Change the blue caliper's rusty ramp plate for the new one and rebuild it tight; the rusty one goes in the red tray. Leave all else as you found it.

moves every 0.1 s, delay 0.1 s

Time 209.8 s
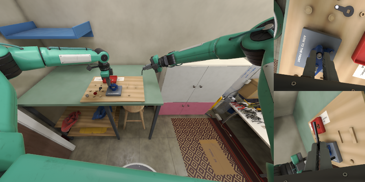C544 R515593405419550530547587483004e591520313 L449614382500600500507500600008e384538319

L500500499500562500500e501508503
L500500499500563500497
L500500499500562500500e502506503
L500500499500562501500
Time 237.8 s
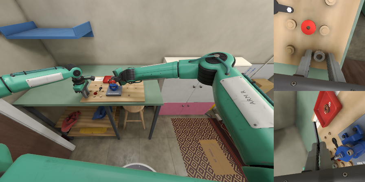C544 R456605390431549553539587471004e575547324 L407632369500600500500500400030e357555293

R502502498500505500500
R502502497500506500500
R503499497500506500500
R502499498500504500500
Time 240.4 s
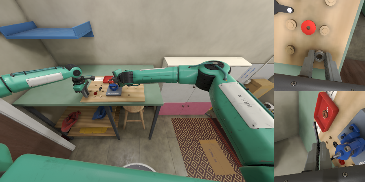C544 R458604389438549562535587467004e577554325 L407632369500600500500500400021e357555293

R505480500496503502500e500481498
R514484501490508506500e506487498
R521490503482516512500e513500498 L501494499
R525496505473525519500e515513499 L501484499
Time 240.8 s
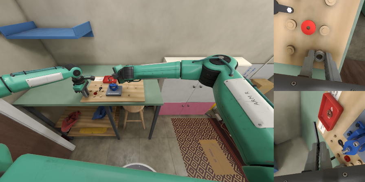C544 R461598390440551562527586456004e580549324 L407632369501600500500500400021e357555293

R525500505467532524500e512521500 L501471499
R524501505467535525500e509523500 L500458499
R525502504468537525500e507524500 L507451500
R525502504470538525500e506522500 L518451503
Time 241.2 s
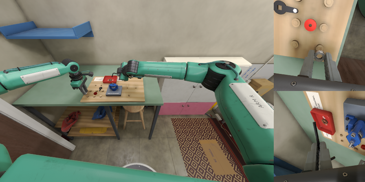C544 R471597392450561561473556422004e585557324 L407619369501600500500500400021e356551292

R526503504471540525500e505519499 L533463507500500501500
R526506505472541525500 L545480510
R523508504474543525500 L552492512e528491535
R521511503476544524500 L554498513e531490535
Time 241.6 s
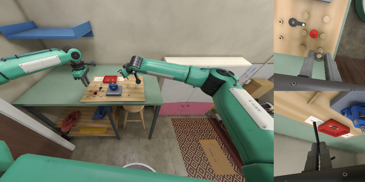C544 R481599395462570560419506441004e587565323 L421606373500600500500500400021e364546302

R519514502478545523500 L554499512e534492535
R517517501480545523500 L553499512e535495533
R513519500482547523500 L551499512e536496531
R510521500483548522500 L547499511
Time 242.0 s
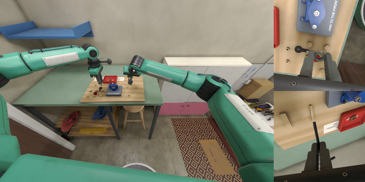C544 R488606396475578557406465506004e584575323 L443607379500600500500500400021e378543316

R507522499485548521500 L537501508
R505523498487549521500 L523505504
R504523497489551520500 L511507501
R503522497491551520500
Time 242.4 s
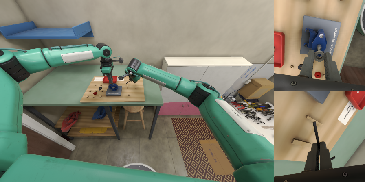C544 R490616396488584553448450569004e576585322 L456608382500600500500500400021e386544321

R502521497493542516500 L501500499
R502519498496525509500
R502513499499511503500
R501506499500503501500
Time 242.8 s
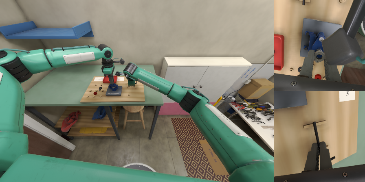C544 R491624395498587549497451587004e571592320 L457609382500600500500500400021e386544321

hold
hold
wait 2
L500500499
L500502499
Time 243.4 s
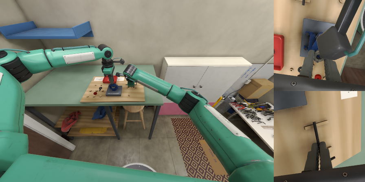C544 R491625396498587549499451587004e571592320 L456609382500600500500500400021e386544321

L501504499
L501505499
L501505499
L501505499
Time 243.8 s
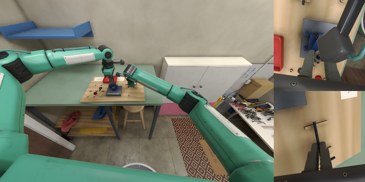C544 R491625396498587549499451587004e571592320 L456611382500600500500500400021e386545322

L501504498
L501504498
L501504499
L501505499
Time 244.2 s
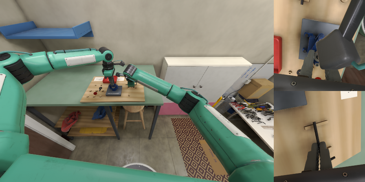C544 R491625396498587549499451587004e571592320 L456613382500600500500500400021e386546322

L501504499
L500502499
L500500499
hold
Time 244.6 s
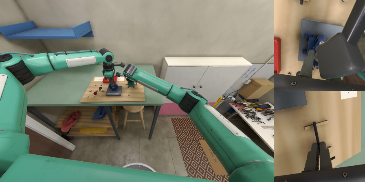C544 R491625396498587549499451587004e571592320 L456615382500600500500500400021e386547322

hold
L501499499500500500514
hold
hold
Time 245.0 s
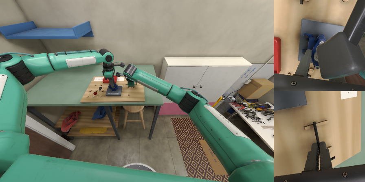C544 R491625396498587549499451587004e571592320 L456615382500600500500500400035e386547322

hold
R500501499 L501492499500498500500
R499507501 L501481499500495500500e503489500
R498511501501500500500 L491477502500485500500
R499511500 L475483507500471500500
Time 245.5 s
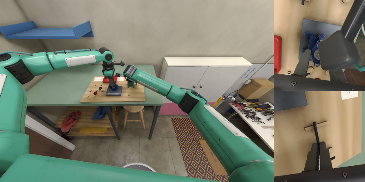C544 R490627396498587549499451587004e570593320 L456611382500600500506500400035e386543321

R500508500 L459492513500460500500
L451496516500456500500e485500489
L451501516500455500500
L454507515500456500500
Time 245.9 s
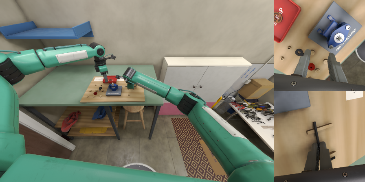C544 R490630396498587549499451587004e570594320 L439608388501600500559500419035e379544316

L463517512500459501500
L476528508500462501500e498510500
L489534504500466500500e502511504
L497535501500469500500
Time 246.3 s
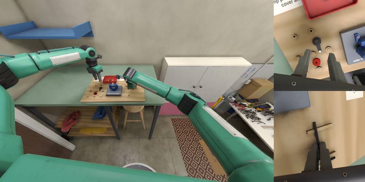C544 R490630396498587549499451587004e570594320 L425617393500600500594500465035e376547315

L500530499500474500500
L501522499501480500500
L501512499501488500500
L501505499500495500500
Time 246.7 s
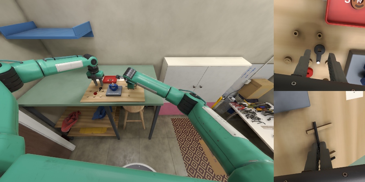C544 R490630396498587549499451587004e570594320 L425629393500600500600500498035e377552315

hold
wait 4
L501498499
hold
hold
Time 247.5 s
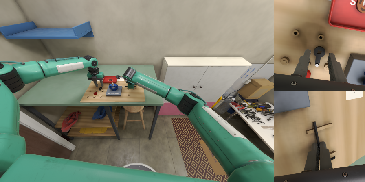C544 R490630396498587549499451587004e570594320 L425630393500600500600500500035e377552316

hold
R501499499500500500510
R501499499500500500507
hold
hold
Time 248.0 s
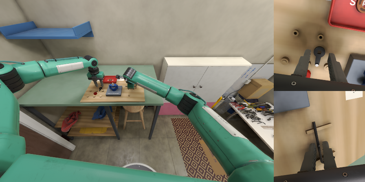C544 R490630397499587549499451587011e570594320 L425630393500600500600500500035e377552316

R501495496 L501501498
R502487492 L502506498
R508477489 L502510498500501501500
R518468486 L501510498
